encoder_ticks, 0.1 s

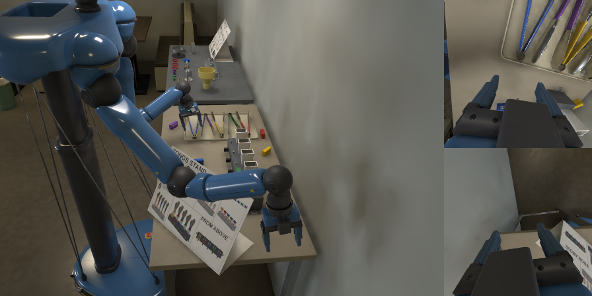R joints 33 43 79 0 -109 57, 591 -550 256, 18 -12 -98, -98 -1 -18, 79. L joints 26 -11 129 6 -109 74, 360 328 116, 19 -1 -98, 97 14 19, 79. Torso joints 717. Base. Camera 328 -1095 992, 11 81 -58, 99 -11 4
2424,2534,2946,2043,805,2693,79,2342,1921,3519,2112,813,2895,79,717,0,0,2048

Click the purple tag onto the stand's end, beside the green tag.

2423,2534,2945,2042,805,2694,79,2433,1931,3495,2108,800,2905,79,717,0,0,2048
